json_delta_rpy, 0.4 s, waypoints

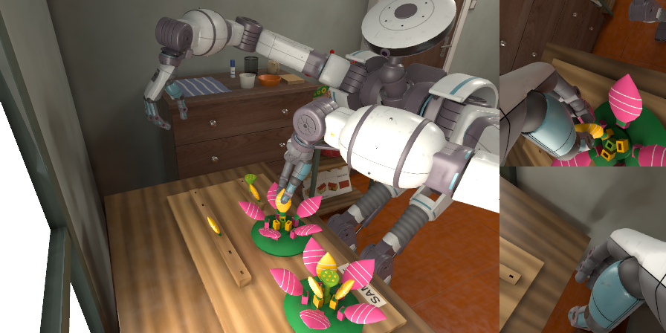R 804 -274 245, -34 1 -94, 94 -3 -34, 40, tips 21 28 153, 33 88 154, 9 88 155. L 612 100 125, 42 9 -90, 46 84 30, 11, tips 21 -40 153, 34 -71 154, 9 -72 154. Base. Camera 1037 692 633, -40 -76 -50, -89 46 2

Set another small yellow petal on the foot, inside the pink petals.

{"right": {"position": {"x": -0.1, "y": -0.2, "z": 0.0}, "grip": 0.34, "thumb": {"thumb_x": 0.5, "thumb_y": -0.7, "thumb_z": 0.0}, "index": {"index_x": 0.0, "index_y": 0.1, "index_z": 0.0}, "middle": {"middle_x": 0.0, "middle_y": 0.1, "middle_z": 0.0}}, "left": {"position": {"x": -5.9, "y": -5.7, "z": 45.4}, "rotation": {"roll": 0.3, "pitch": 0.4, "yaw": 1.0}, "grip": 0.33, "thumb": {"thumb_x": 0.0, "thumb_y": 13.9, "thumb_z": 0.0}, "index": {"index_x": 0.0, "index_y": -16.9, "index_z": -0.1}, "middle": {"middle_x": 0.0, "middle_y": -15.8, "middle_z": -0.1}}, "base": {"forward": 0.0, "left": 0.1, "turn_left": 0.0}}
